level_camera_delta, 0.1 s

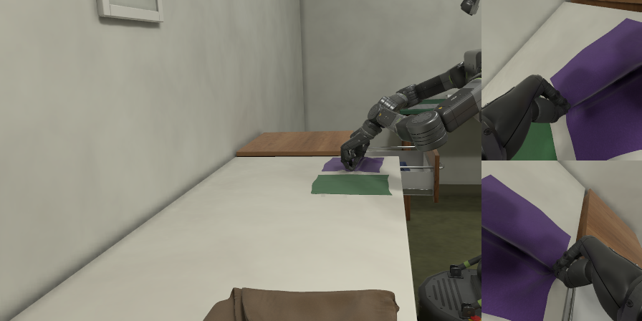R 471 432 1949, 0 100 0, -93 0 36, 0, tips 14 38 124, 24 46 124, 6 47 125, -11 43 56, -22 42 50. L 392 431 1741, -1 100 0, 93 1 -36, 0, tips 14 -44 124, 23 -47 125, 6 -49 125, -10 -43 56, -22 -42 51. Base. Camera 1227, -1 21 98, 100 7 0

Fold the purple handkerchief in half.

R501492501500500499500t505534483i494486493m498483490r500500500l500500500 L500492498500500500501t505466481i495516493m499516490r500500500l500500500 B500500500
